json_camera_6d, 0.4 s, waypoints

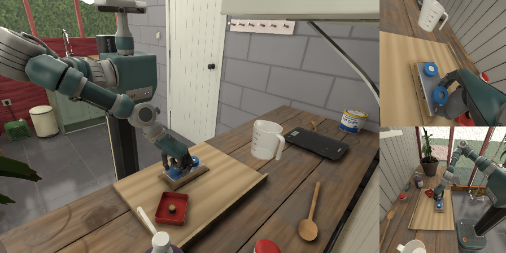R -47 143 704, -4 89 46, 99 9 -7, 43, tips 15 17 124, 25 74 126, 6 77 125, -10 40 66, -21 39 59. Base. Camera 507, 3 -89 -45
{"arm": {"position": [-0.047, 0.143, 0.704], "rotation": [0.101, -0.451, 0.887, 0.994, 0.085, -0.069], "gripper": 0.043, "thumb": [0.015, 0.017, 0.124], "index": [0.025, 0.074, 0.126], "middle": [0.006, 0.077, 0.125], "ring": [-0.010, 0.040, 0.066], "little": [-0.021, 0.039, 0.059]}, "base": [0.000, 0.000, 0.000]}

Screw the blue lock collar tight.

{"arm": {"position": [-0.048, 0.143, 0.705], "rotation": [0.690, -0.303, 0.658, 0.723, 0.348, -0.597], "gripper": 0.023, "thumb": [0.017, 0.044, 0.118], "index": [0.022, 0.059, 0.123], "middle": [0.006, 0.063, 0.122], "ring": [-0.010, 0.040, 0.061], "little": [-0.020, 0.040, 0.056]}, "base": [0.000, 0.000, 0.000]}
